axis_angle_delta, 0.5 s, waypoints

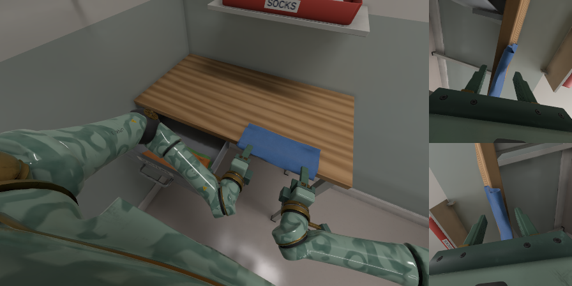R 475 -122 804, 97 -2 -24, -24 1 -97, 57. L 483 60 804, 97 -4 -25, 25 -1 97, 54. Base. Head 26 54. Camera 156 32 1303, 52 25 -81, 44 -90 0

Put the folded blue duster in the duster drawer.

right position: 2.7 0.0 0.2; rotation: 0.62 0.40 0.68 0.8; gripper: 4.8
left position: 2.5 -0.1 0.2; rotation: -0.17 0.97 -0.18 0.1; gripper: 4.6
base: 0.0 0.0 0.0
